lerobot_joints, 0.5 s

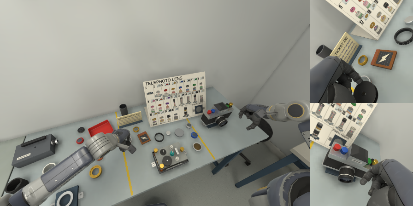R joints 98 65 -75 99 68 -70 -4, 422 -479 213, 0 0 -100, 100 -5 0, 34, tips 15 13 124, 15 80 125, 6 44 75, -10 40 66, -21 39 59. L joints 60 45 -103 113 20 -68 40, 432 104 94, 0 0 -100, -95 32 0, 24, tips 15 -18 124, 15 -70 125, 6 -44 63, -10 -42 57, -22 -42 51. Torso joints 688. Base. Camera 113 -10 701, 70 -8 -71, -11 -99 0
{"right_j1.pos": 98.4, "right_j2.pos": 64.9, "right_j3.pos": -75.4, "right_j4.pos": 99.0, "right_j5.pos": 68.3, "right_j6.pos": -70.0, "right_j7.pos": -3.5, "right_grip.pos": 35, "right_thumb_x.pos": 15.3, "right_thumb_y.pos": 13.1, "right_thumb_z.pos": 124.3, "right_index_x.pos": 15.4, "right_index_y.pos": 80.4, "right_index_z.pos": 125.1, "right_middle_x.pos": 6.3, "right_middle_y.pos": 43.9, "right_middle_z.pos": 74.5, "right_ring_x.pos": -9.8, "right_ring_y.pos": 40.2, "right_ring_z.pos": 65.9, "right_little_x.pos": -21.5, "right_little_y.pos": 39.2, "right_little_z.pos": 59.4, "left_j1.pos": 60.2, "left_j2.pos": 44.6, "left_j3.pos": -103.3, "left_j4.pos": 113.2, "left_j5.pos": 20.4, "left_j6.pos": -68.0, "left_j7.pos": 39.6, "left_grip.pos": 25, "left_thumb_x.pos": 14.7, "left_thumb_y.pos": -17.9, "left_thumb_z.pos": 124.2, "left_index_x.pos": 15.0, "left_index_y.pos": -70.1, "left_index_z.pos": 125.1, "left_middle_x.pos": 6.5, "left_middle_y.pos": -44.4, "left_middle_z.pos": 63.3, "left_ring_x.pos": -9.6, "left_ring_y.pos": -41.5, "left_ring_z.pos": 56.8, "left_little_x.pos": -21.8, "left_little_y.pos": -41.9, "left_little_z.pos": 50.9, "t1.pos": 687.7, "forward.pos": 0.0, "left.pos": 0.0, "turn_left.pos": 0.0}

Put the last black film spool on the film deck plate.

{"right_j1.pos": 98.5, "right_j2.pos": 64.8, "right_j3.pos": -75.5, "right_j4.pos": 99.0, "right_j5.pos": 68.3, "right_j6.pos": -70.0, "right_j7.pos": -3.6, "right_grip.pos": 36, "right_thumb_x.pos": 15.5, "right_thumb_y.pos": 12.9, "right_thumb_z.pos": 124.2, "right_index_x.pos": 15.4, "right_index_y.pos": 80.5, "right_index_z.pos": 125.1, "right_middle_x.pos": 6.3, "right_middle_y.pos": 43.9, "right_middle_z.pos": 74.6, "right_ring_x.pos": -9.8, "right_ring_y.pos": 40.2, "right_ring_z.pos": 66.6, "right_little_x.pos": -21.1, "right_little_y.pos": 38.9, "right_little_z.pos": 60.1, "left_j1.pos": 29.8, "left_j2.pos": 41.0, "left_j3.pos": -91.9, "left_j4.pos": 109.6, "left_j5.pos": 14.4, "left_j6.pos": -78.8, "left_j7.pos": 49.1, "left_grip.pos": 10, "left_thumb_x.pos": 16.0, "left_thumb_y.pos": -35.4, "left_thumb_z.pos": 121.1, "left_index_x.pos": 17.1, "left_index_y.pos": -53.4, "left_index_z.pos": 121.0, "left_middle_x.pos": 6.5, "left_middle_y.pos": -44.5, "left_middle_z.pos": 63.1, "left_ring_x.pos": -10.7, "left_ring_y.pos": -42.4, "left_ring_z.pos": 55.9, "left_little_x.pos": -21.6, "left_little_y.pos": -42.0, "left_little_z.pos": 50.5, "t1.pos": 688.0, "forward.pos": 0.0, "left.pos": 0.0, "turn_left.pos": 0.0}
